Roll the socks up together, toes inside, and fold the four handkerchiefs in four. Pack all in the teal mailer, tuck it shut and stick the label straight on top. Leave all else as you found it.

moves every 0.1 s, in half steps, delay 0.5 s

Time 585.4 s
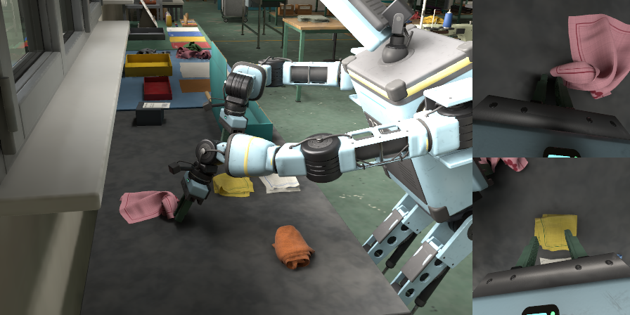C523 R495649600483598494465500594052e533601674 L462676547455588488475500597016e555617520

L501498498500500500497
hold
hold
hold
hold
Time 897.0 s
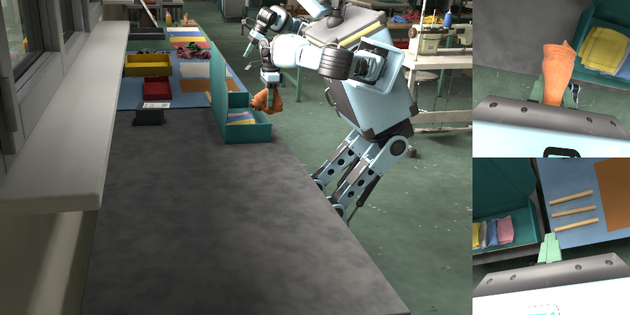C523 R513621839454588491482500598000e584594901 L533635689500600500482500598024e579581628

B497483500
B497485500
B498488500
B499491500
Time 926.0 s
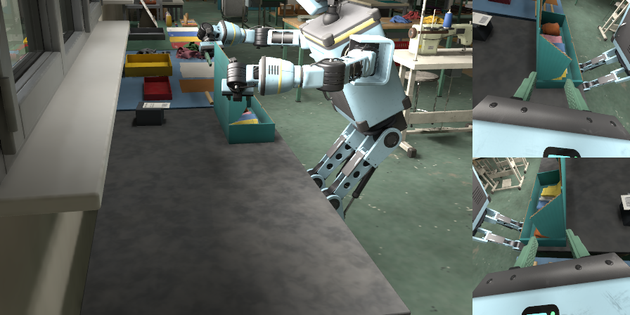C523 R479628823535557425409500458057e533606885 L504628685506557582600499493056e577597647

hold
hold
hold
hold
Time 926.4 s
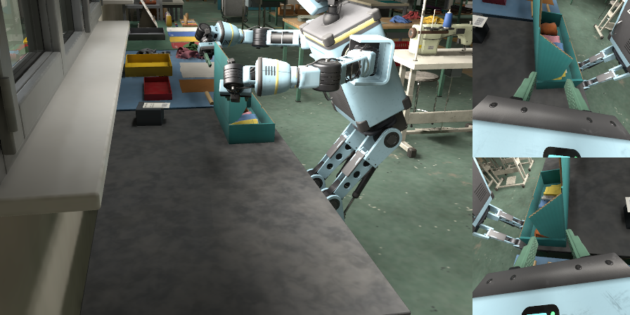C523 R480628823535557426410500457057e533606885 L504628685506557582600500492056e577597647

R504500487 L498500514
R508500473 L497500526
R508500465 L495500532
R508500467e497496497 L495500532
R508500467 L495500532
R506498471500500500497 L495498530500500500497
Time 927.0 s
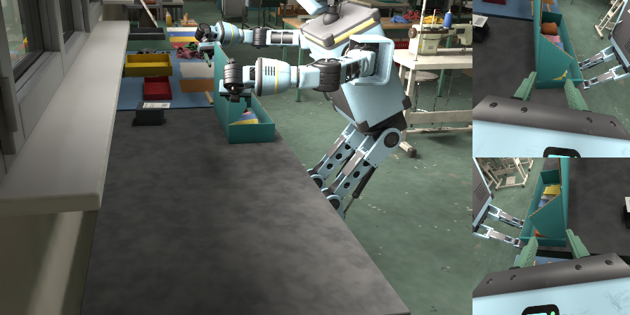C523 R479628823535557426410500457057e533606885 L504628685506557582600500492056e577597647

R507500475499500502500 L497498524
R505500483 L499502518499500502500
R506500485499500502500 L500502515499500504500
R506500485499500504496 L502500515501500504496
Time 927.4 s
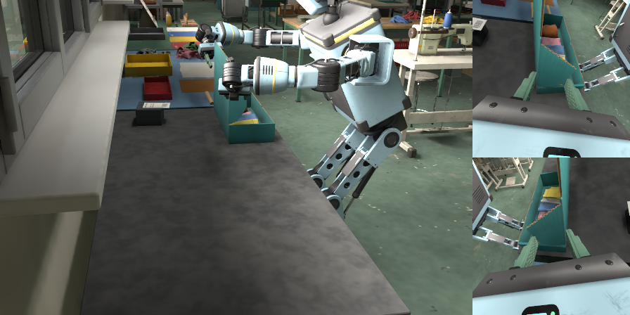C523 R481628815535557426410501457057e532606884 L503628692506557582600500492056e576597648

R506502485 L502500515
R508502488499502504500 L502502515499500504500
R513504491497500512500 L509504513497500512500
R521506500496500520500 L519504508496500520500
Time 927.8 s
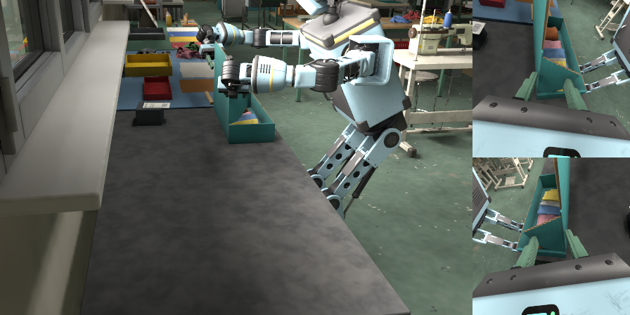C523 R482628811535558426410500457054e532606884 L502628697506558581600501492053e576597648

R526506503496500522500 L526506505498500522500
R526506505495500524500 L526508503498500522500
R522510504495500524500 L524510503495500524500e545498476
R522510504495500524500 L524510505495500524500
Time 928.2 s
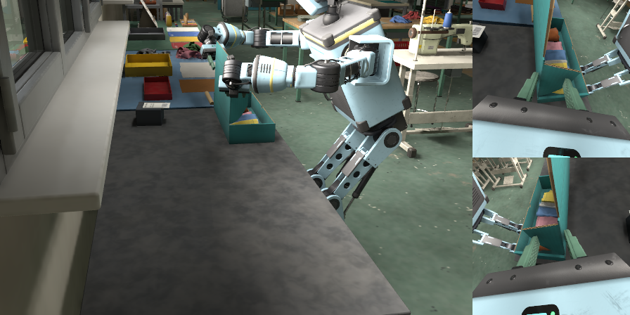C523 R484628808532558425409496458050e533607886 L502628700504558581600504492049e578598647

R524512505495500524500 L524512505495500524500
R524512505496500522500 L522512504496500522500
R514508502499500512500 L514508502499500512500
R504502501
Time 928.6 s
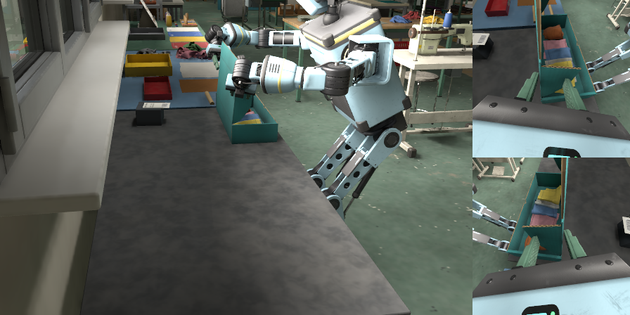C523 R489630808524560424411481458050e538608892 L507630701495560580598519492049e585599642

R498500499500500500500e499492502 L500500500500500500500
hold
hold
hold
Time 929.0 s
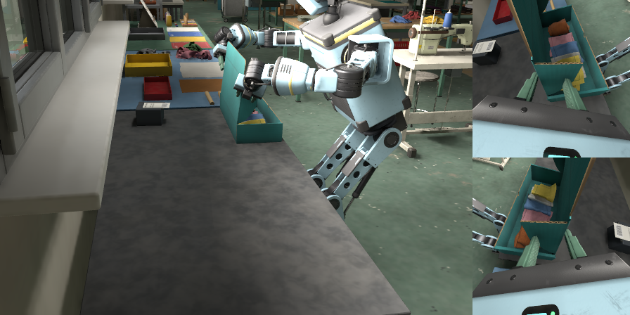C523 R494632809512561422416464459050e546609900 L512632702484561577593536491049e595599637

R500500500
hold
hold
R496500499502500494500 L494500500502500494500
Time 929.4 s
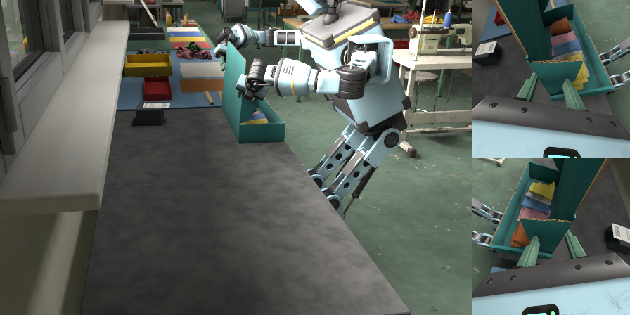C523 R494632809512561422416463459050e546608900 L512632702483561577593537491049e595600637

R490498497501500488500 L488498499503500488500
R487498496502500486500 L484498499502500486500
R487498496502500486500 L486498498502500486500
R487498496502500486500 L486498498502500486500
R488498497502500486500 L486498498502500486500
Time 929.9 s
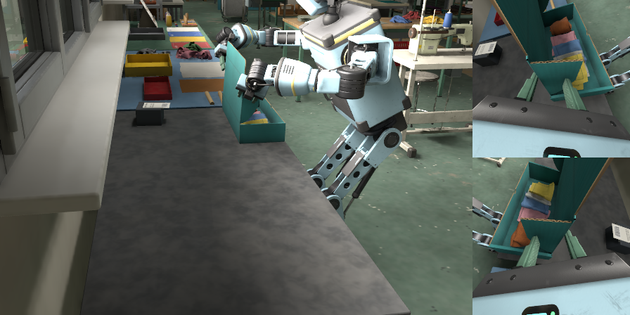C523 R494632809512561422416464459050e546608900 L512632702484561577593536491049e594599638

R488498497502500486500 L485498500502500486500e475492514
R487498496502500486500 L485498500504500487500e475492514
R487498496504500487500 L486498498504498487500
R488500497504500487500 L486498498502498486500
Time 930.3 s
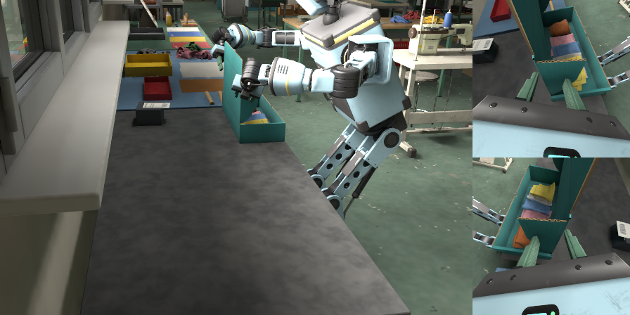C523 R491632809519561423413473458050e542608896 L509632701490561579596527491049e589599640

R487496496502500486500 L484498497502500486500
R488498497502502486500 L485498500502500486500
R493498496
R497500497501500498500 L498500501
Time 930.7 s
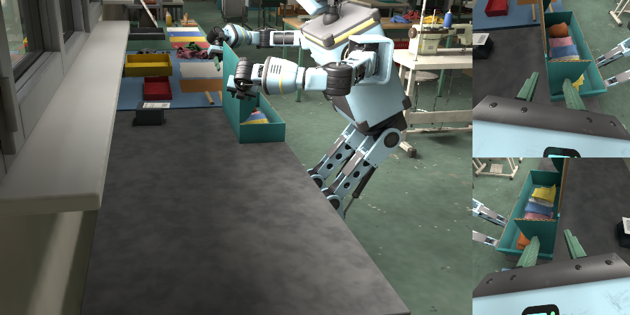C523 R489631809524560424411482458050e539608892 L507631701496560580598518491049e584598642

R501500498
hold
R499500502 L500502500
R498500508 L500502492
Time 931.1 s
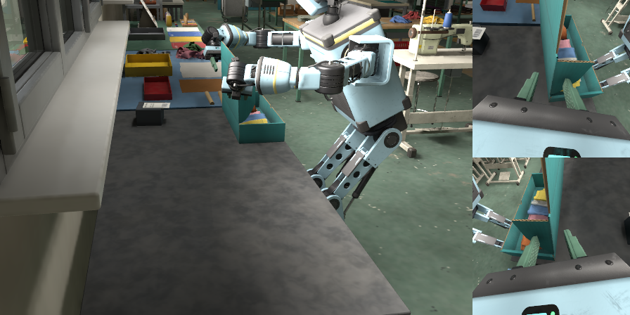C523 R486631808531559425410493457050e535608887 L504631700502559581599507492049e579598646

R496500515 L501500484501500498500
R494500519501500498500 L502500480
R494500521 L504500480
R496500520 L502500478
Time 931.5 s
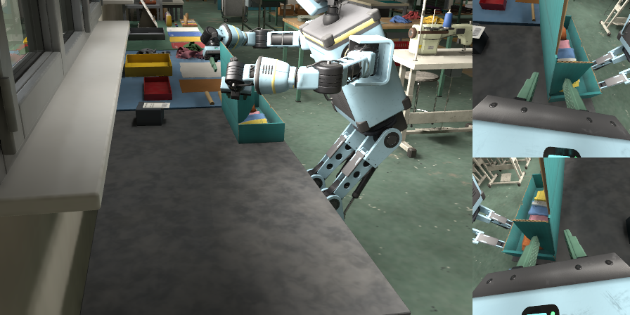C523 R486631808531559425410494457050e534608887 L503630700503559581599507492049e578598646

R496500520 L502500478501500498500
R496500522501502498500 L504500480
R494502519e503492505 L503500482
R497502512 L501500488
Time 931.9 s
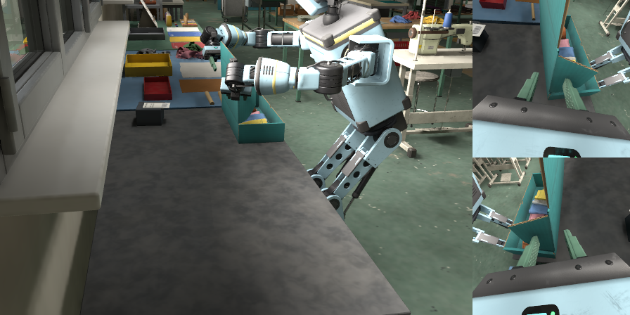C523 R485630811532559425410494457050e535608887 L504631697503559581599506492049e578598646

R499498504
L500500500
hold
R500500500500498500509 L500498500500500500510
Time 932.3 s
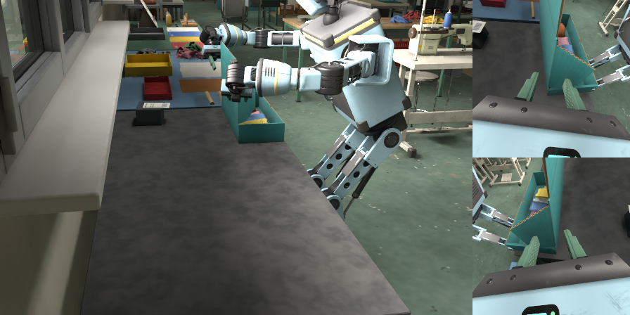C523 R484630815532558425410495458050e535608888 L504631693504558581600505492049e579599646

R504496501501496498500 L504494499501502498500
R508490502501494496519 L508490500501506496519
R510486503500492494500 L510486501502508494500
R510486503500490494527 L510486501502508494510
R510488503501490496500 L510488503501510496500
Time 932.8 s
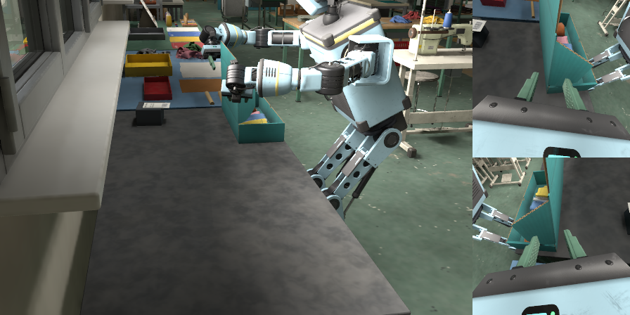C523 R484630817532558425410495458050e535607889 L504631691504558581600505492049e579599645

R510488503501492496509 L510488501499510496509
R510486503502492494500 L510488501500508494500
R510486503502490494510 L510488501502508494510
R510488503501490496500 L510486501502508494500
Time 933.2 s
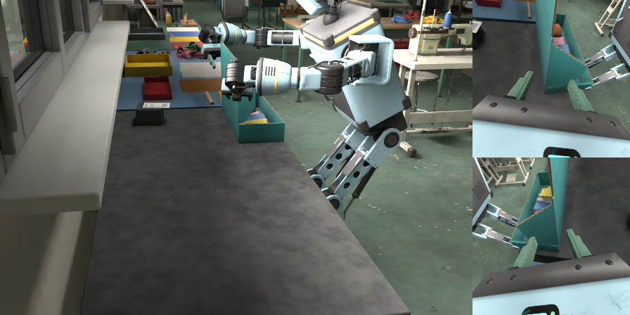C523 R485628817536558427411498454066e535606888 L506629691508558581599503488069e578598646

R510490501501492496500 L510488501501508496500e494488505
R512498495 L508498509
R512508489 L506508516501502498500
R513514485 L505514518
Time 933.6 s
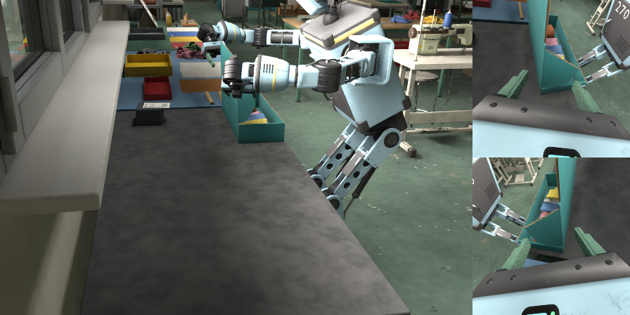C523 R487626818543557430414501448088e533605886 L508626691515557581598499482088e577597647

R511514484 L505514520500500500500
R511514484 L505514520
R511514484 L507514519
R511514482 L505514518
